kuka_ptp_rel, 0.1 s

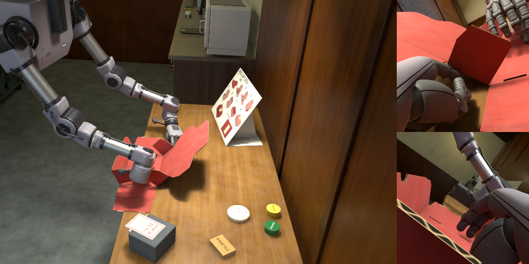R joints 24 -5 49 67 -92 -105, 427 -5 813, -14 57 -81, -11 81 58, 48, tips 16 17 124, 23 80 126, 5 80 125, -14 81 122, -35 81 109. L joints 23 12 47 81 -68 -89, 507 181 776, 6 -48 -87, -52 73 -44, 0, tips 33 -78 95, 26 -110 122, 5 -40 64, -11 -37 58, -27 -36 55. Torso joints 560. Base. Camera 878 -1340 1763, -14 86 -49, 98 19 5

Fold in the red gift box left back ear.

R: GRIP(58.8)
R: SET_thumb({thumb_x -1.0, thumb_y -1.0, thumb_z 0.0})
